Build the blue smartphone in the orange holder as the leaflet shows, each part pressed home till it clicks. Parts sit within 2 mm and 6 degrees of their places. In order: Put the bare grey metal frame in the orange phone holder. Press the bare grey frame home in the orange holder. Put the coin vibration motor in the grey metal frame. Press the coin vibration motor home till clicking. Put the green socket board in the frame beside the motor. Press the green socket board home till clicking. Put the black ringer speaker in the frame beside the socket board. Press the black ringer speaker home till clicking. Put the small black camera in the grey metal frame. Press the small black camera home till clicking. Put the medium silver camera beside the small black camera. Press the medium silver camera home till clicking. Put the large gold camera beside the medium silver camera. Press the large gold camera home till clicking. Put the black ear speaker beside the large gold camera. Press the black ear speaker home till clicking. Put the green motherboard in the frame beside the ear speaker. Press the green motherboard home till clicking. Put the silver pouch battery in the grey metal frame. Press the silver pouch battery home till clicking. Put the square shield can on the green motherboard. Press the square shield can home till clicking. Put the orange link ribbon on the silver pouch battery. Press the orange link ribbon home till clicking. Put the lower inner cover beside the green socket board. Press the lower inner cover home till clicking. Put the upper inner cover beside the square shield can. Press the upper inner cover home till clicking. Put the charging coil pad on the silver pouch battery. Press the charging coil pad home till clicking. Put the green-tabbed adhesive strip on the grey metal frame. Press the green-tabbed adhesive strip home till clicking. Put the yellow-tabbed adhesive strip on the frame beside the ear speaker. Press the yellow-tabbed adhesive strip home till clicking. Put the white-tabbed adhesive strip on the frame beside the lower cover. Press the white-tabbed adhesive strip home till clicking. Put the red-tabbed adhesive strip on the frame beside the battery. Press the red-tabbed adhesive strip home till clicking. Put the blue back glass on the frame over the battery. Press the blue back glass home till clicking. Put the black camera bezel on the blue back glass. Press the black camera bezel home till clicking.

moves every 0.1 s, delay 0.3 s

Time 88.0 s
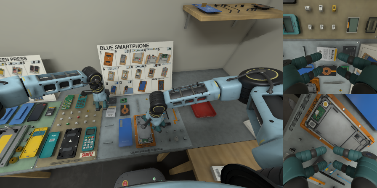C550 R520642314499600501420499560012t519486610i519514609m481514609r481486609e592557304 L445633342500600500489500599031t519523609i519476609m481476609r481524609e400552286 E492550

R544499497500465499500
R537500497500471499500
R528501498500478499500
R518502498499485499500e508496491
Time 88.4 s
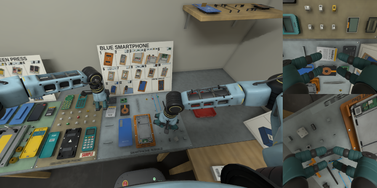C550 R536642313499600500402499518012t519486609i519514609m481514609r481486609e605555294 L445632342500600500489500599031t519523609i519476609m481476609r481524609e400552286 E492550

R511503499499491499500
R505502499
R502502499
hold
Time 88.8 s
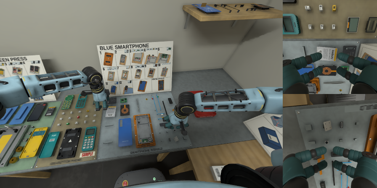C550 R545642313499600500400499492012t519486609i519514609m481514609r481486609e610554288 L445632342500600500489500599031t519523609i519476609m481476609r481524609e400552286 E492550

hold
hold
hold
hold
